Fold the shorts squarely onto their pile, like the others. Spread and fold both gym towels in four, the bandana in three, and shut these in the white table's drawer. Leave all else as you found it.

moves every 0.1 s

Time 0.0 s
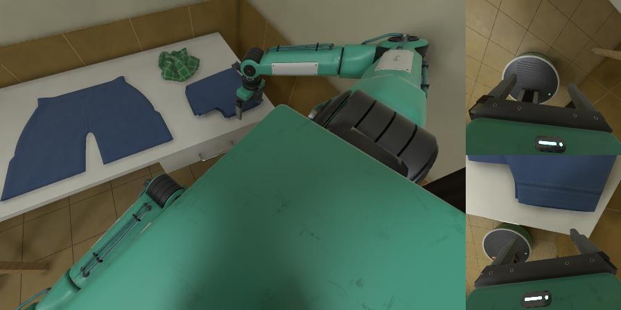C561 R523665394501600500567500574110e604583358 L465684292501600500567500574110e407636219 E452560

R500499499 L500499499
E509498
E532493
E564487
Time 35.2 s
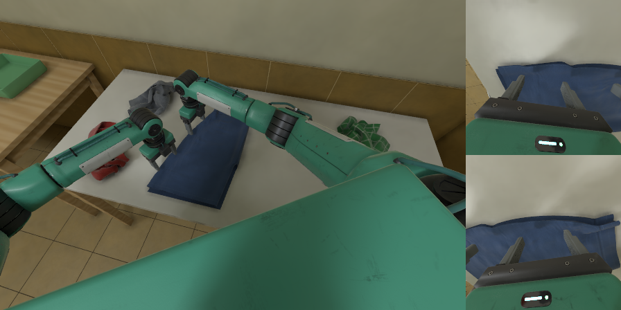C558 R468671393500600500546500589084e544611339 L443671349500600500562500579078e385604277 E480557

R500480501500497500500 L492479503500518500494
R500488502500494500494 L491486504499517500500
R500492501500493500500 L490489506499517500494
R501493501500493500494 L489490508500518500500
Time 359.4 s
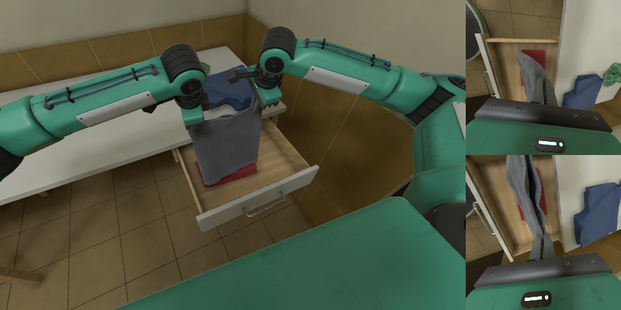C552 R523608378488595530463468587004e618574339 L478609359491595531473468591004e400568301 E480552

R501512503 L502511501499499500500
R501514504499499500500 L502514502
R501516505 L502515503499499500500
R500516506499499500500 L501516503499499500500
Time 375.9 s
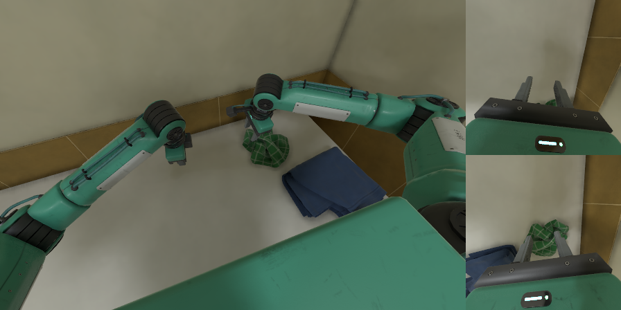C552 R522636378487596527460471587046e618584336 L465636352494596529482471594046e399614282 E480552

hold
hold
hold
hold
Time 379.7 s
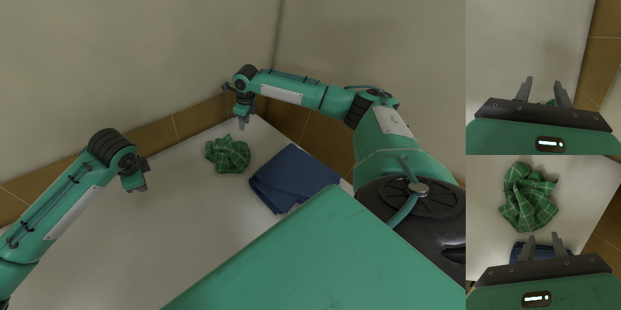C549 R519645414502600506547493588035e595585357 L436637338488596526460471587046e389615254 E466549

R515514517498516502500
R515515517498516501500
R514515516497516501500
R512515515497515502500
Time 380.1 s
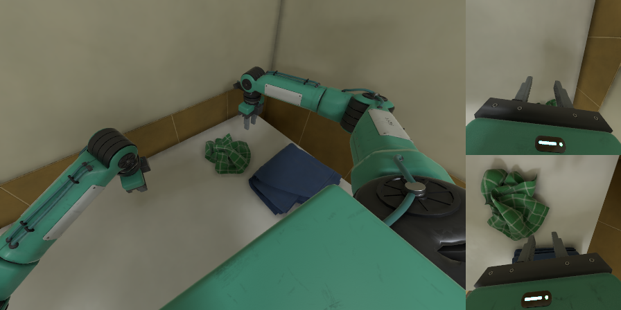C549 R525653422501600501568498574035e593588357 L436637338488596527460471587046e389615254 E466549

R508509509499509501500
hold
hold
hold
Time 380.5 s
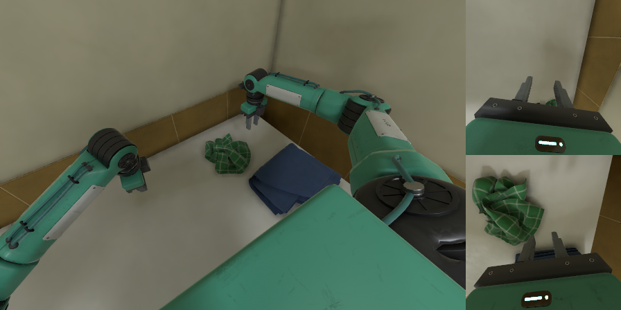C549 R527655424500600500573500568035e592589357 L436637338488596526460471587046e389615254 E466549

hold
hold
R497505501500494500503
R494512502500488500500
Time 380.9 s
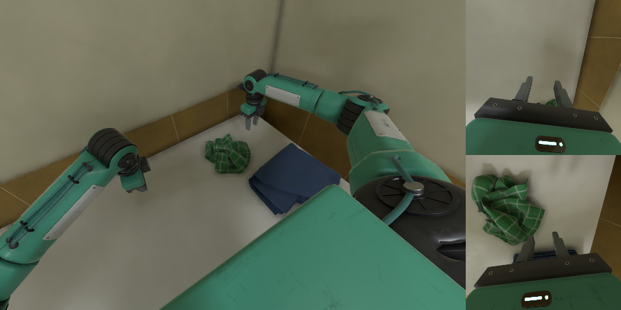C549 R527657425500600500569500573038e591589358 L436637338488596526460471587046e389615254 E466549

R492515502500486500500
R493514502500485500500
R494514501500485500500
R494515501499486500500
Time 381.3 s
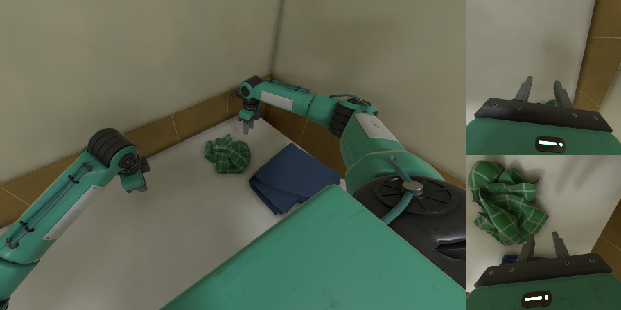C549 R524664426500600499551501586038e587592358 L436637338488596526460471587046e389615254 E466549

R494515502499486501500
R493515502500486501500
R495515501501486500500
R495515500500486500500e485504503
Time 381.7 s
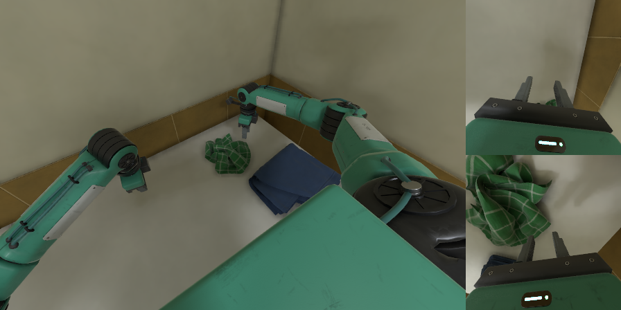C549 R521672427500600498531502595038e582595359 L437637338488596526460471587046e389615254 E466549

R495516501500488500500
R494516502500490500500
R495517501500490500500
R496516500500490500500
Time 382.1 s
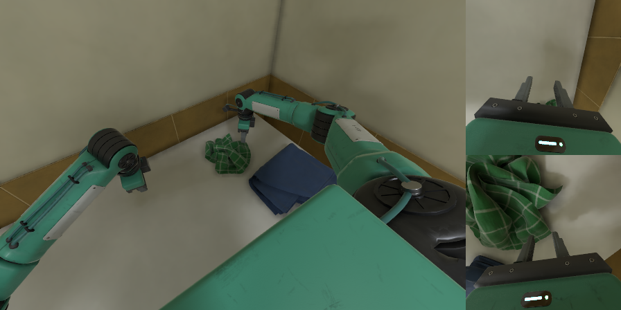C549 R519680428500600497515503599038e576598359 L437637338488596526460471587046e389615254 E466549

R498517499500492500500
R499517499500494500500
R500517499501497500500
R499516499
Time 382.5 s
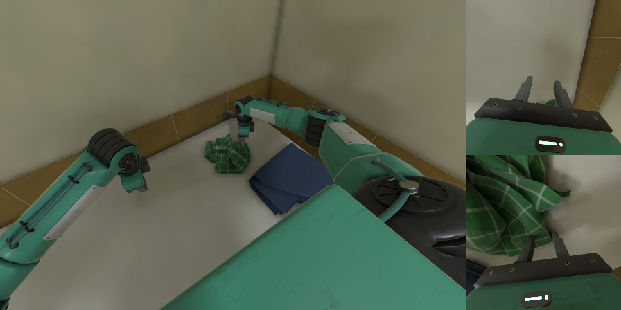C549 R519688429500600497507503600038e572601359 L437637338488596526460471587046e389615254 E466549

R499509498
R500501499500500500500
hold
hold
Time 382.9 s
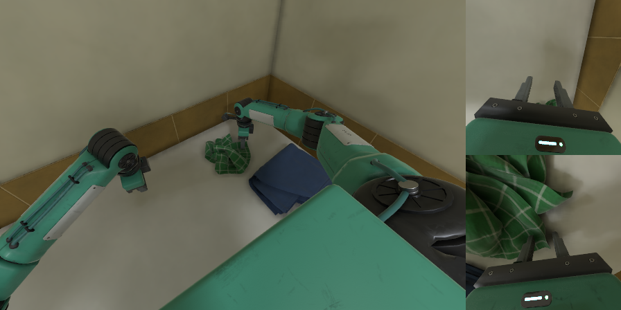C549 R519689429500600497507503600038e570603359 L437637338488596527460471587046e389615254 E466549

R500486498500498500500 L504507506498501499494
R500474498500496500500 L509514511495502498500
R501475499501491500500 L509513510495502498494
R501482498501486500500 L507509507497502499500
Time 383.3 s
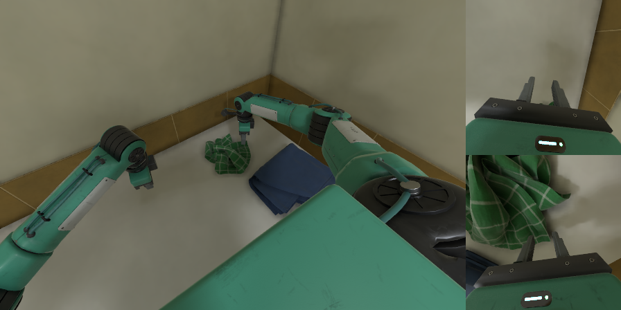C549 R519681428500600498497502600038e574599359 L440642342490597521461477589037e393615257 E466549

R501487496500483500500 L504506505498501499500
R500489496500483500500 L503505504498501499500
R501492497500483500500e500494502 L503505504498501499500
R501493497500483501500 L504505504498501499500
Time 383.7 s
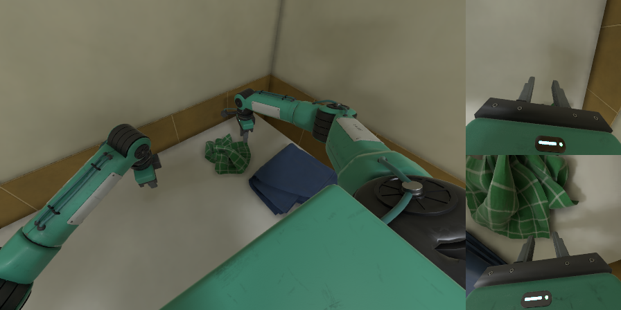C549 R519678428501600498471502596038e577597359 L441645345492598517463481591037e396616260 E466549

R501493497500483501500 L504504503498501499500
R501494497500483500500 L503504503498501499500
R501495497501483500500 L503505503498501499500
R501495497501484500500 L503506504498501499500
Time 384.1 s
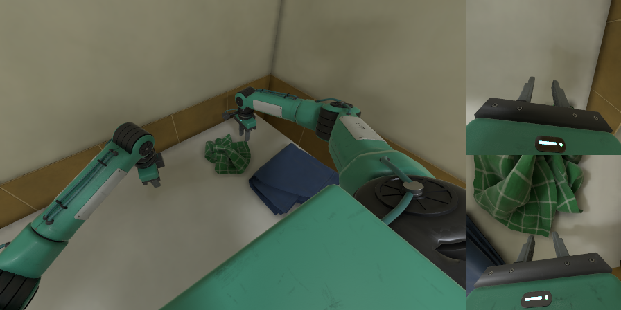C549 R520676427500600498447502585038e578596359 L443647347494599514464485592037e398616262 E466549

R502496498500484500500 L504505504498501499500
R501496498500483500500 L504505504498501499500
R501496497500483500500 L504506504498501499500
R501496497501483500500 L504506504498501499500
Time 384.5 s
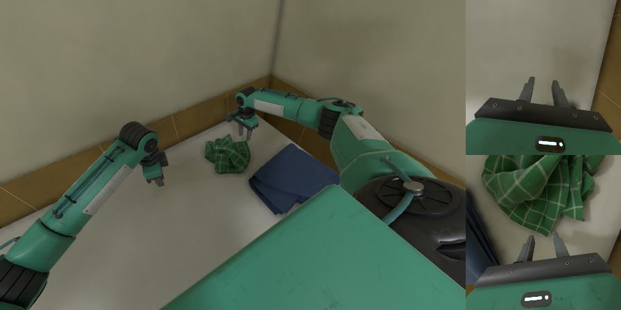C549 R520675427501600498427502569038e580595359 L445650349495599511465488593037e401616264 E466549

R501496498501483500500 L504505504498501499500
R501496498500483500500 L504505504498501499500
R501496498500484500500 L504505504498501499500
R501497497500484501500 L504505504498501499500
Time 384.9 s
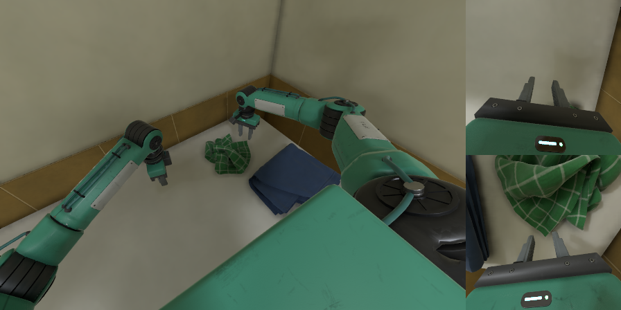C549 R521674426501600499412501548038e581594359 L447653352497600507466492594037e404615266 E466549

R502497497501483501500e501496502 L503505503499501499500
R502497498501483500500 L503505503499501499500
R501497498501483500500 L504505503498501499500
R500498497500483500500 L504505504498501499500
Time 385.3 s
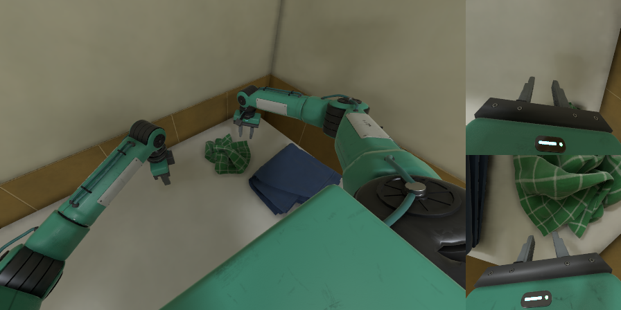C549 R522673426500600500403500523038e583592359 L448656354499600504468495594037e407615269 E466549

R501498498500483500500 L503505504498501499500
R501497498500484500500 L503505504498501499500e507494508
R501497498501483500500 L504505504498501499500
R501498498501484500500 L503504503498501499500
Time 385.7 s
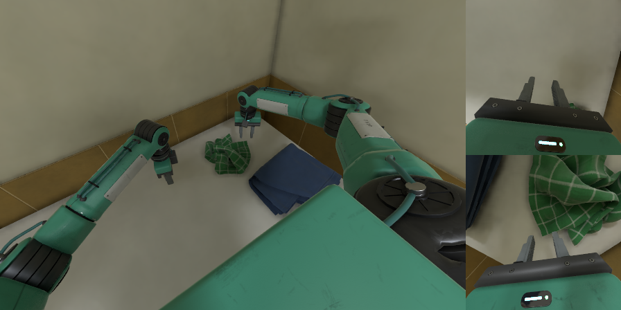C549 R522673426500600500400500497038e583592359 L450659356500600501469499595037e410614271 E466549

R501499498500491500500
hold
L500499499
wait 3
R499498498
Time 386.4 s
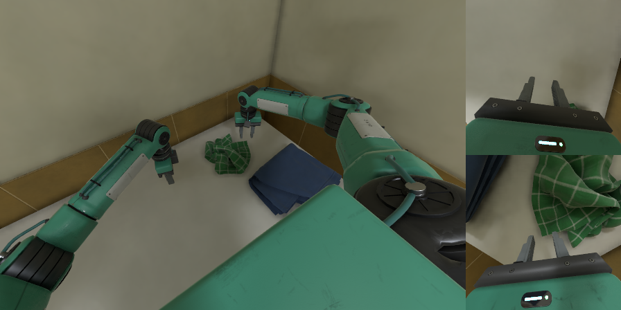C549 R522673425500600500400500492038e583592359 L450659357500600500469500595037e411614272 E466549

R495498497500499500500 B501499497
R490499497500498500500 B501498494
R486499497500498500500 B502498491
R482499495500498500500 B502497489
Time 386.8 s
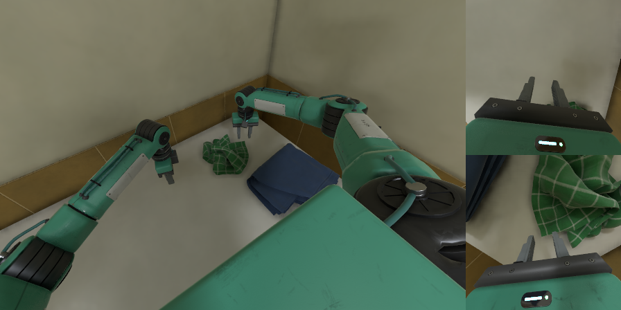C549 R518673425500600500400500490038e581593360 L450659357500600500469500595037e411614272 E466549

R478498494501497500500 B503496486
R475499493501497500500 B504496484
R473499493500497500500 B504496482
R470499492500496500500 B504495480
